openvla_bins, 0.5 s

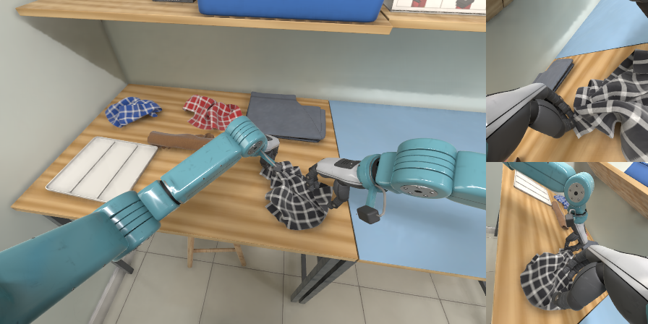R 184 76 507, 0 66 75, -53 -64 56, 41, tips 15 19 124, 21 75 125, 4 75 125. L 73 8 669, 1 64 77, -51 66 -55, 0, tips 16 -42 122, 21 -56 125, 4 -55 124. Base. Head 9 49. Camera 1324, 0 -66 -75

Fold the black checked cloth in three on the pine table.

128 128 128 128 128 128 111 128 128 128 128 128 128 128 128 128 107 114 118 128 125 128 0 128 128 128 128 128 128 128 128 128 128 128 128 128 128
